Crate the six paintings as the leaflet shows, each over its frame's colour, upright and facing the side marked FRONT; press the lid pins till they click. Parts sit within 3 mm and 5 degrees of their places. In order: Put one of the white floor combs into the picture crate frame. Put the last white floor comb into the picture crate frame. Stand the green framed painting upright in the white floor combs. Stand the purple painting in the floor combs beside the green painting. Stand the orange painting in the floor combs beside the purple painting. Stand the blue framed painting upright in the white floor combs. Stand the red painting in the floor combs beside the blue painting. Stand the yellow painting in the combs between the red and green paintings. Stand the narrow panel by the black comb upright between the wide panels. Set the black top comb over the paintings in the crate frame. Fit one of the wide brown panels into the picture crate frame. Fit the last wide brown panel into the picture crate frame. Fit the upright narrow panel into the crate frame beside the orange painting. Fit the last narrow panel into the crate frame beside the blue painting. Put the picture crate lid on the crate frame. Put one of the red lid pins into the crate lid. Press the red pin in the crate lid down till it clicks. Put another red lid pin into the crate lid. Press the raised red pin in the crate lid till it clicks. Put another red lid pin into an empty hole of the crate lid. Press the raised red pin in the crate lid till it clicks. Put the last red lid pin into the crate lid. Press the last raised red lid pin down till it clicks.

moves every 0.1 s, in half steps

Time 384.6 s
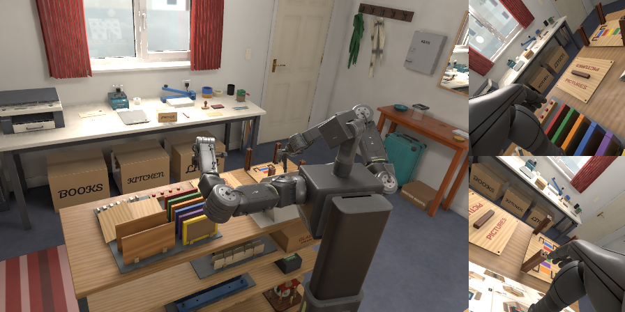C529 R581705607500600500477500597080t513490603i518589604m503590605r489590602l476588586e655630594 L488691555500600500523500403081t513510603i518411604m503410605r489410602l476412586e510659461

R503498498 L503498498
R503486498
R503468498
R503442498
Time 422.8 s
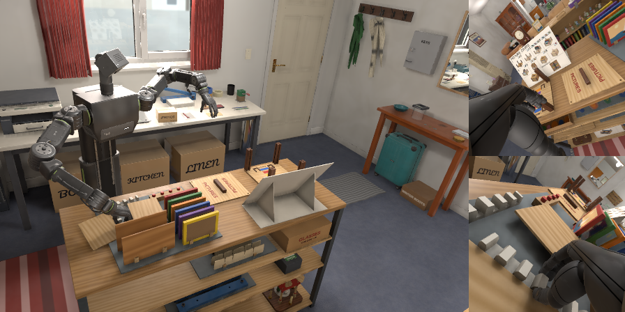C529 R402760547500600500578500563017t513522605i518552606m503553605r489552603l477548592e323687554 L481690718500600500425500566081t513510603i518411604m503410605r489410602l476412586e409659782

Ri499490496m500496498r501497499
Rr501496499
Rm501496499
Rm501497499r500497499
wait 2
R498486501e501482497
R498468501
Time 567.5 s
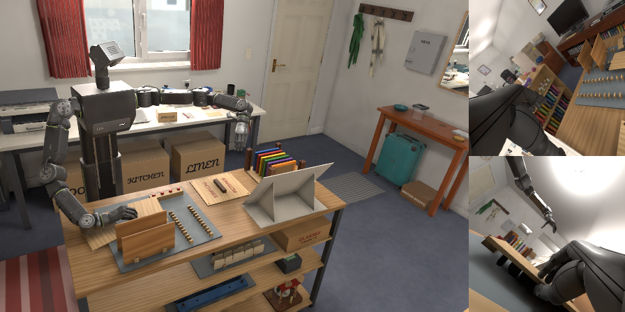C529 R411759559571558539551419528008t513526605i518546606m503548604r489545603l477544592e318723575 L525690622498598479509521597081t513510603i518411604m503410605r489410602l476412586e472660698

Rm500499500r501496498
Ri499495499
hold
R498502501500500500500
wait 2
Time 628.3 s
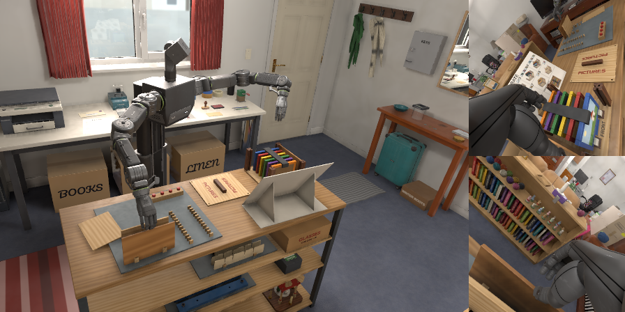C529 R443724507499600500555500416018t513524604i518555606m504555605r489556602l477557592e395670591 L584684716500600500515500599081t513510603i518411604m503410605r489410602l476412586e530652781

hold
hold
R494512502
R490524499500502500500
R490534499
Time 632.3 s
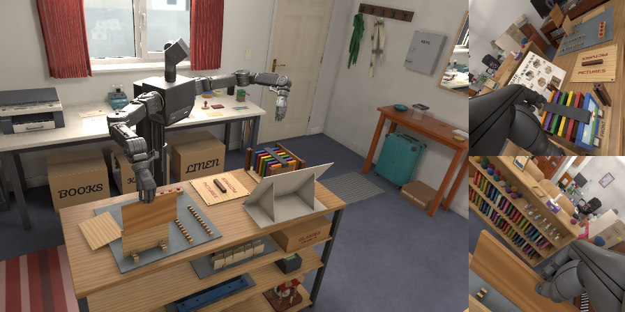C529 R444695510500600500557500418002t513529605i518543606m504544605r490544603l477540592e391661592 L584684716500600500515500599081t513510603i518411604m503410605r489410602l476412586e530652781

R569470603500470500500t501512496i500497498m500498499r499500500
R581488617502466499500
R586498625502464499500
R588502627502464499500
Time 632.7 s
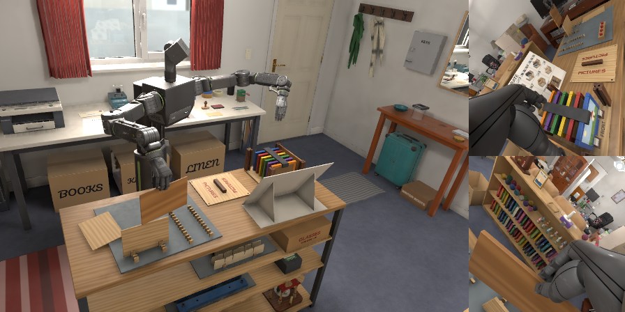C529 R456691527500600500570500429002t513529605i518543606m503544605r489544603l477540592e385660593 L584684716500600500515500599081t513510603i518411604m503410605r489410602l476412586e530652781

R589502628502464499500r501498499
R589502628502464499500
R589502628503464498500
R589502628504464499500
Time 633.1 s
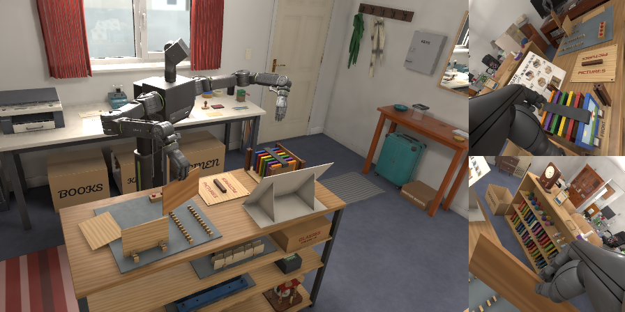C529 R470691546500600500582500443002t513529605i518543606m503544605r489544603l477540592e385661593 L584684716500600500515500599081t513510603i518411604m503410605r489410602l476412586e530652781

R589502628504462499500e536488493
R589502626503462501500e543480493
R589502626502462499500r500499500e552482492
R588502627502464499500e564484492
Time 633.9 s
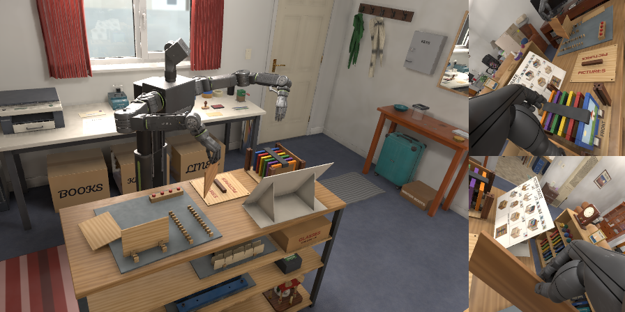C529 R499690585500600501598500480002t513529605i518543606m503544605r489544603l477540592e401656591 L584684716500600500515500599081t513510603i518411604m503410605r489410602l476412586e530652781

R586500625503464501500
R586500625502464499500
R586500625502464499500e602484517
R586500625502464499500
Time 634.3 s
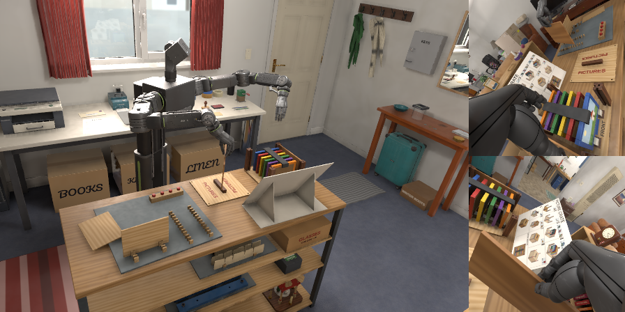C529 R513690605499600502600501500002t513529605i518543606m503544605r489544603l477540592e416654592 L584684716500600500515500599081t513510603i518411604m503410605r489410602l476412586e530652781

R585500623502464499500
R585500623500464500500
R585500623502464499500e614492547
R585500623502464499500
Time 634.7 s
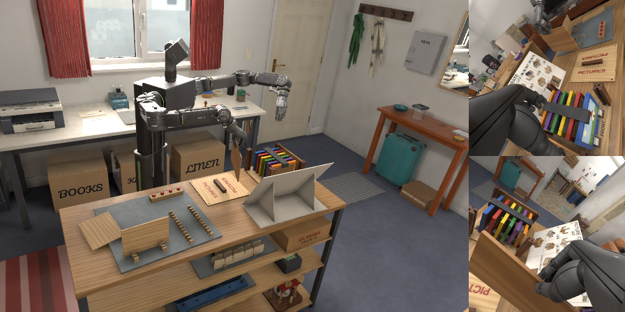C529 R528690624498600502598502519002t513529605i518543606m503544605r489544603l477540592e434653598 L584684716500600500515500599081t513510603i518411604m503410605r489410602l476412586e530652781

R585500623502464499500
R585498623500464500500
R585500623500466500500
R585500623502466499500e607506595
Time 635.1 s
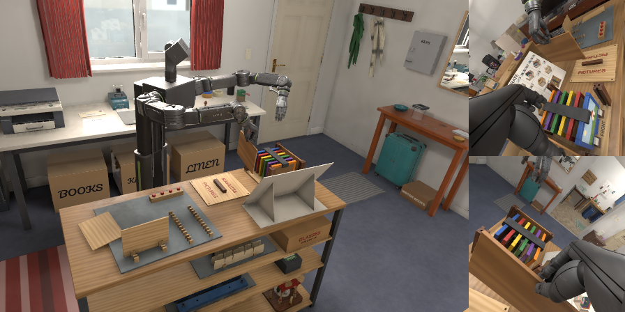C529 R542690643497600502592502539002t513529605i518543606m503544605r489544603l477540592e452654608 L584684716500600500515500599081t513510603i518411604m503410605r489410602l476412586e530652781

R583500623502466499500e606506608
R578504616501466497500e596506614
R571508604501470497500e585514616
R551512579501478497500
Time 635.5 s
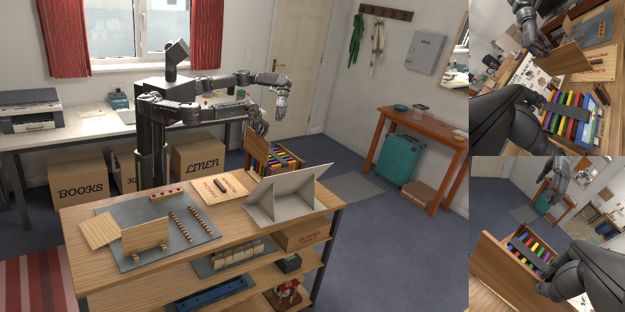C529 R556690662497600502584502555002t513529605i518543606m503544605r489544603l477540592e468655625 L584685716500600500515500599081t513510603i518411604m503410605r489410602l476412586e530652781

R534516552499486498500
R515514526499492498500
hold
hold
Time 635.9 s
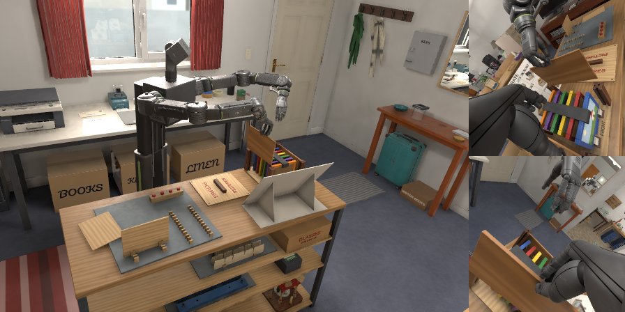C529 R561693669497600501580502560002t513529605i518543606m503544605r489544603l477540592e473657633 L584684716500600500515500599081t513510603i518411604m503410605r489410602l476412586e530652781

hold
hold
hold
hold
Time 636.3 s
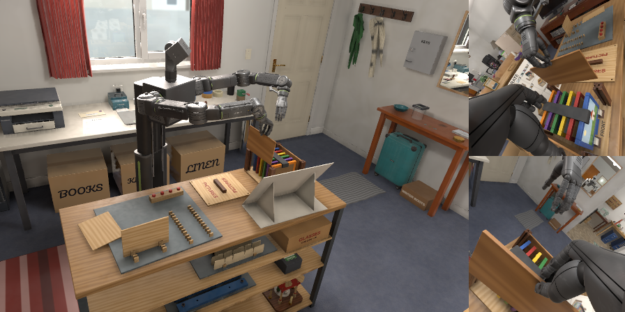C529 R561693669497600501580502561002t513529605i518543606m503544605r489544603l477540592e473657633 L584684716500600500515500599081t513510603i518411604m503410605r489410602l476412586e530652781

R493500497
R492500495
Rt502512496
R493500497
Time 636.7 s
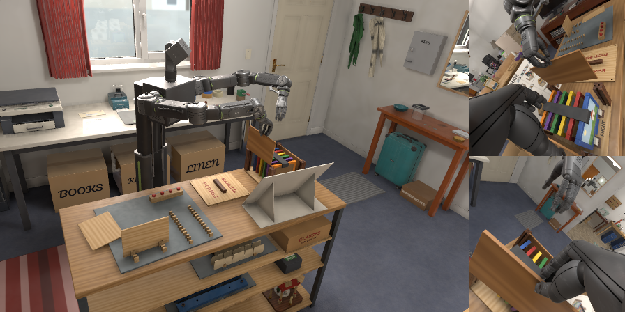C529 R561693669497600501580502560002t513529605i518543606m503544605r489544603l477540592e473657633 L584684716500600500515500599081t513510603i518411604m503410605r489410602l476412586e530652781

hold
hold
R494500499502506499500
R496500498502512496500
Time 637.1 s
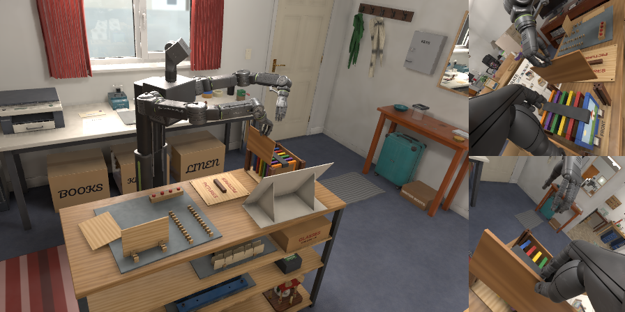C529 R561693669497600501580501560002t513529605i518544606m503544605r489544603l477540592e473657632 L584685716500600500515500599081t513510603i518411604m503410605r489410602l476412586e530652781

R495500496503516493500
R495502496505516492500
R494502499504512495500
hold
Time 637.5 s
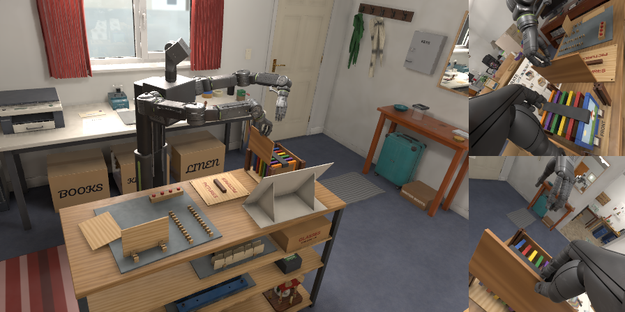C529 R561693668501600503585498553002t513529605i518544606m503544605r489544603l477540592e471657629 L584684716500600500515500599081t513510603i518411604m503410605r489410602l476412586e530652781

hold
hold
hold
hold
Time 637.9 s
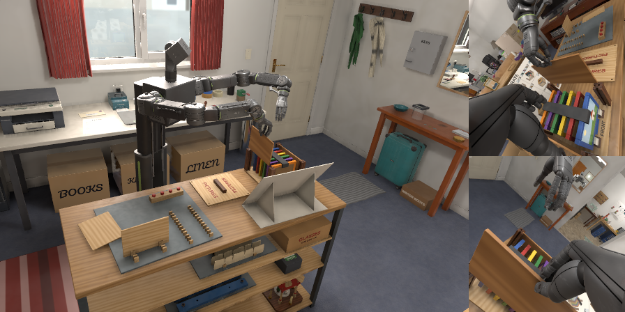C529 R561693668501600504585497552002t513529605i518544606m503544605r489544603l477540592e471657629 L584685716500600500515500599081t513510603i518411604m503410605r489410602l476412586e530652781

R498508497
R499514496
R501516494500498500500
R502510492
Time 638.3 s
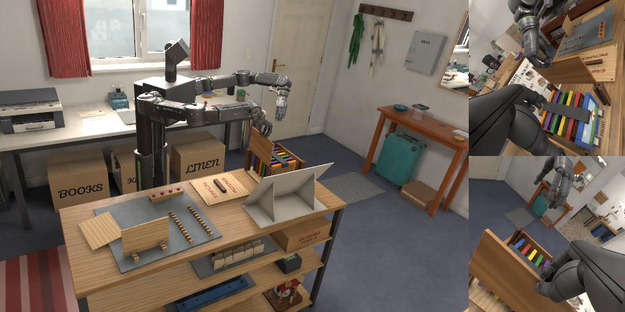C529 R561695668501600504585497552002t513529605i518544606m503544605r489544603l477540592e471658629 L584684716500600500515500599081t513510603i518411604m503410605r489410602l476412586e530652781

R503506493
R502502496
R503502501
R504500502499498498500
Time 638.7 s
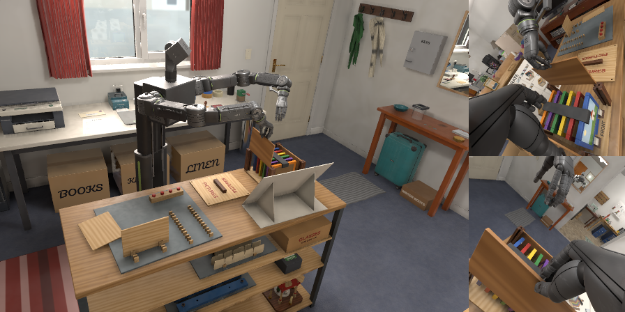C529 R562695667501600504585498553002t513530605i518544606m503544605r489544603l477540592e472659630 L584684716500600500515500599081t513510603i518411604m503410605r489410602l476412586e530652781

R503500505
R503500505499496498500
R502500503t500512496
R502500499
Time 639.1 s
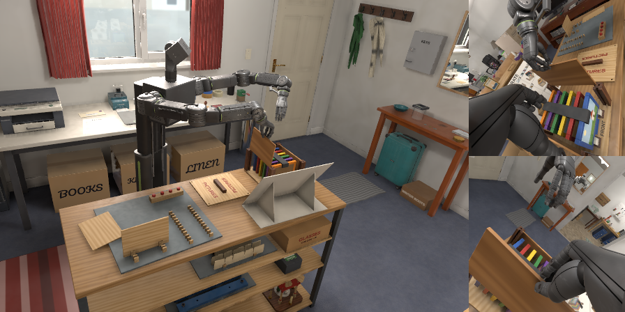C529 R564695668501600503584497554002t513530605i518544606m503544605r489544603l477540592e473659632 L584684716500600500515500599081t513510603i518411604m503410605r489410602l476412586e530652781

R498502494
R496502491500502500500
R493502490
hold
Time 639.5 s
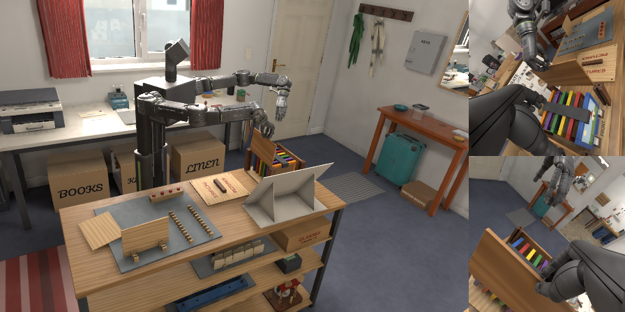C529 R564696667501600503584497554002t513530605i518544606m503544605r489544603l477540592e473659632 L584684716500600500515500599081t513510603i518411604m503410605r489410602l476412586e530652781

hold
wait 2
R497500499500502500500
hold
hold
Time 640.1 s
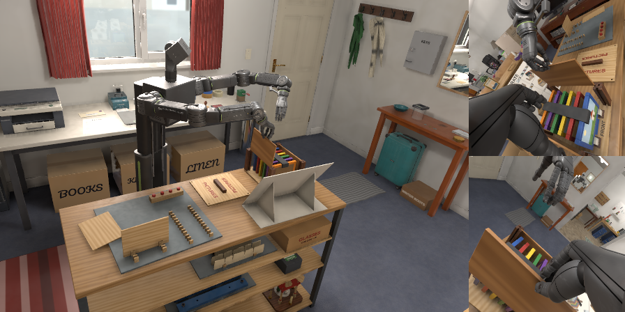C529 R564696666501600503585498553002t513530605i518544606m503544605r489544603l477540592e473659632 L584684716500600500515500599081t513510603i518411604m503410605r489410602l476412586e530652781

R494502499499502498500
R494504499
R494506499
R496510501
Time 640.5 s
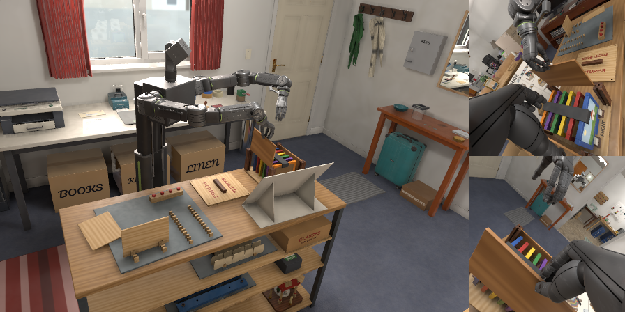C529 R564696666501600503585497553002t513530605i518544606m503544605r489544603l477540592e472659632 L584684716500600500515500599081t513510603i518411604m503410605r489410602l476412586e530652781

R494512502
R494510502499500498500
hold
hold
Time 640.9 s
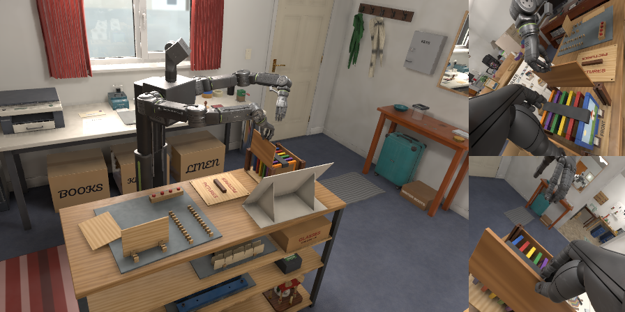C529 R564698667502600502585497553002t513530605i518544606m503544605r489544603l477540592e472660631 L584685716500600500515500599081t513510603i518411604m503410605r489410602l476412586e530652781

hold
hold
R492512503498500497500
R489528505497500495500e495502492
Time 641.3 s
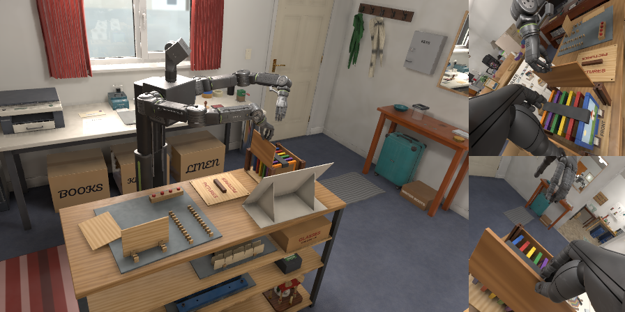C529 R564699667503600502585497553002t513530604i518544606m503544605r489544603l477540592e472660631 L584684716500600500515500599081t513510603i518411604m503410605r489410602l476412586e530652781

R486558504496498493500
R486582504496498493500
R489606502
R492618503
